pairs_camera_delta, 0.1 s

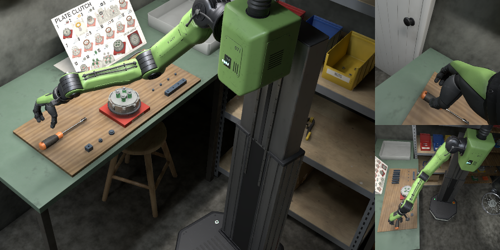R -512 -12 1885, -14 81 57, -82 -42 39, 44, tips 15 17 124, 24 76 125, 6 76 125, -10 40 66. Base. Camera 2317, 4 -73 -69

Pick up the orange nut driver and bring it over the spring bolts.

position x=-16 y=-14 z=+12 rotation rx=-0.8 ry=+2.8 rz=+3.4 grip=+1 thumb thumb_x=+0 thumb_y=-1 thumb_z=+0 index index_x=+0 index_y=+0 index_z=+0 middle middle_x=+0 middle_y=-1 middle_z=+0 ring ring_x=+0 ring_y=+0 ring_z=+0 | base forward=+0 left=+0 turn_left=+0.0
